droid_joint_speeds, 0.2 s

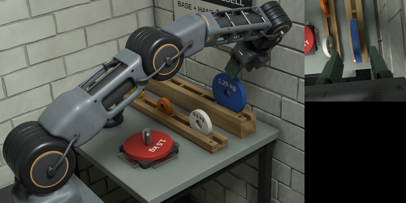R joints 2 58 41 35 87 80, 675 80 198, -3 57 -82, 100 6 0, 52. Torso joints 458. Base. Camera -206 -832 759, 48 75 -46, 81 -58 -8

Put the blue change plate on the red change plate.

[-0.06, 0.01, 0.17, 0.01, -0.18, -0.05, 0.45, 0.000, 0.000, 0.000, 0.00]
